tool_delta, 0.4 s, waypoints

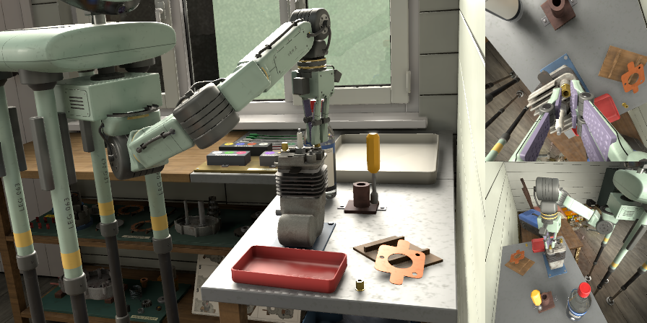R 142 300 1299, 0 100 0, 63 0 -78, 12. Base. Camera 536, -2 26 97, 100 8 0

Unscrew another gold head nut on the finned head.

R501498500500500582515 B500500500
